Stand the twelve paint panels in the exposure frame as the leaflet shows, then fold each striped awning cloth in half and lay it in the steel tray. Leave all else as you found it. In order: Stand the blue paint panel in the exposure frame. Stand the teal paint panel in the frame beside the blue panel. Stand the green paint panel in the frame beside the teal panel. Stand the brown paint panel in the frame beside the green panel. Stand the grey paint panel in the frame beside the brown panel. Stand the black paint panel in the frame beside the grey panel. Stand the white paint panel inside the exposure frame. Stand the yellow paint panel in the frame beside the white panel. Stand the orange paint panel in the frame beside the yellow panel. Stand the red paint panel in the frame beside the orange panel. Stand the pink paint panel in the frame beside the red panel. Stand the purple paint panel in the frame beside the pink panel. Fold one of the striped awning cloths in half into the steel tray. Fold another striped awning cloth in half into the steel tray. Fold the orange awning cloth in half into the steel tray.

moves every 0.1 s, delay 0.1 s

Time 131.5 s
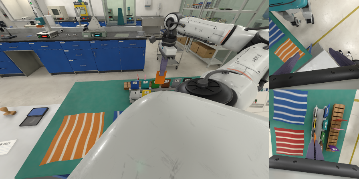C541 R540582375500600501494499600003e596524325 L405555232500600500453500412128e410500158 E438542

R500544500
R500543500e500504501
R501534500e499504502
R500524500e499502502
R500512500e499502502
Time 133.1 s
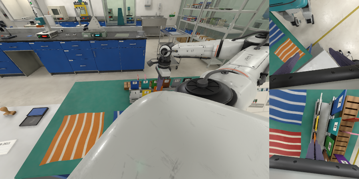C541 R540610374500600500492500600003e595525326 L405555232500600500453500412128e410500158 E438542

R500505500
R500505500
R500505500
R500505500
R500504500
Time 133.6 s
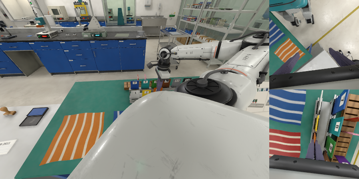C541 R540613374500600500492500600003e595526327 L405555232500600500453500412128e410500158 E438542

R500504500
R500505500
R500506500
R500506500
R500505500
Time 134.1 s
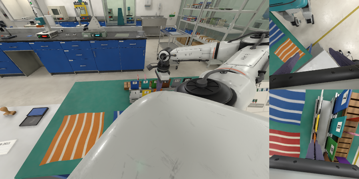C541 R540616374500600500492500600003e594526327 L405555232500600500453500412128e410500158 E438542

R500504500
R500503500
hold
R500500501
R500500500
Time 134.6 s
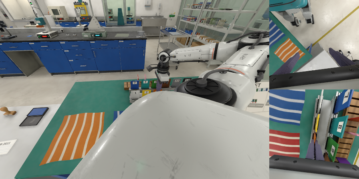C541 R540617374500600500492500600003e594526328 L405555232500600500453501412128e410500158 E438542

hold
hold
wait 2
R500501500500500500515
hold
hold
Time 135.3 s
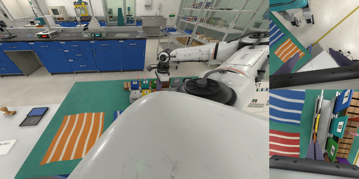C541 R540617374500600500492500600003e594526328 L405555232500600500453500412128e410500158 E438542

hold
R500500500
R500493500
R500485500
R500477500
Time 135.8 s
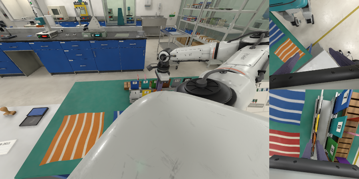C541 R540615374500600500492500600018e594526327 L405555232500600500453500412128e410500158 E438542

R500470500
R500467500
R500468499e503501496
R500473500e502500497
R500479501e500498499
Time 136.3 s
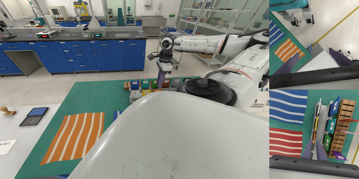C541 R540599374500600500492500600018e596524324 L405555232500600500453500412128e410500158 E438542

R500488500
hold
R500500500
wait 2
R497500503500504500500
R494500508500508500500
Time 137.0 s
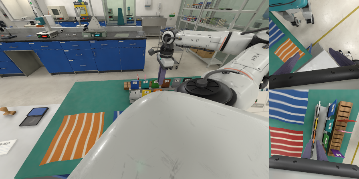C541 R540594374500600500492500600018e596523324 L405555232500600500453500412128e410500158 E438542

R490500512500512500500
R488500515500516500500
R487501516500518500500
R487500516500518500500
R487500516501518500500
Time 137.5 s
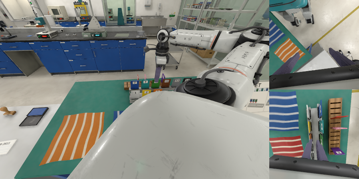C541 R535594381500600499517501599018e591524331 L405555232500600500453500412128e410500158 E438542

R487500516501518500500
R486500516500518500500
R486500516500518500500
R487500516501518500500
R487500516501518500500
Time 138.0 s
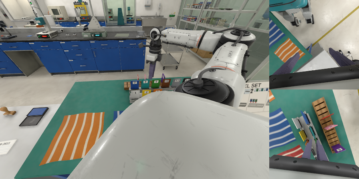C541 R527594389500600499550501587018e583527340 L405555232500600500453500412128e410500158 E438542

R487500516500517500500
R486500517500517500500
R486501517500518500500
R486500516501518500500
R487500516501518500500
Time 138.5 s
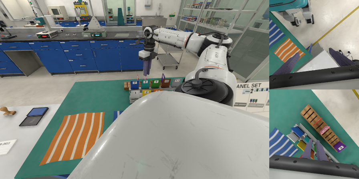C541 R520594399500600499576501565018e574531347 L405555232500600500453500412128e410500158 E438542

R487500516500518500500
R487500517500518500500
R487500517501518500500
R487500516501518500500
R486500516501517500500
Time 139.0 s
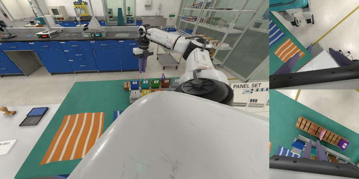C541 R513594408500600499594500535018e563537353 L405555232500600500453500412128e410500158 E438542

R487506515500516499500
R490515513500514499500e483504506
R494520508501509500500
R498522504
R499522501
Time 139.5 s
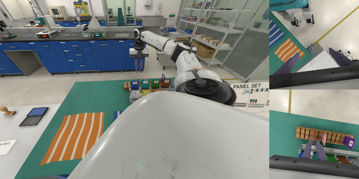C541 R507600415500600500600500508018e553541357 L405555232500600500453500412128e410500158 E438542

R500520500
R500519500
R500519500
R500519500
R500518500
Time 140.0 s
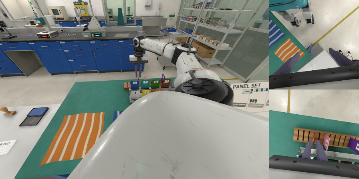C541 R506611415500600500600500508018e554543357 L405555232500600500453500412128e410500158 E438542

R500512500
R500505500
hold
hold
R500500500500500500482
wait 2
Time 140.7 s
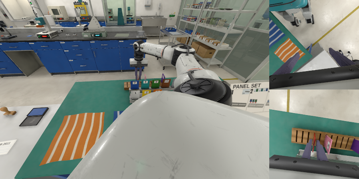C541 R506617415500600500600500508018e554544356 L405555232500600500453500412128e410500158 E438542

hold
hold
hold
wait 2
R500488500
R500475500
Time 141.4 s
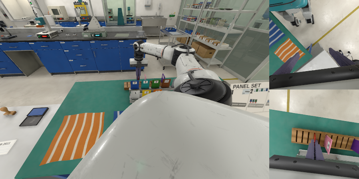C541 R506617415500600500600500508003e554544356 L405555232500600500453500412128e410500158 E438542

R500464500
R500459500
R500456500
R500455500
R499455500
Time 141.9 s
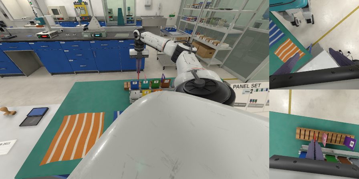C541 R507597415500600500600500508003e553541357 L405555232500600500453500412128e410500158 E438542

R501457499499499500500
R507468495500495500500
R513480490500489500500
R518490487500485500500
R520497485500483500500
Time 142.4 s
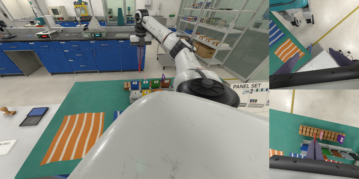C541 R509578413500600500599500516003e552538357 L405555232500600500453500412128e410500158 E438542

R521500484499482500500
R521501484499482500500
R521500484499482500500
R521500484500482500500
R521500484500482500500
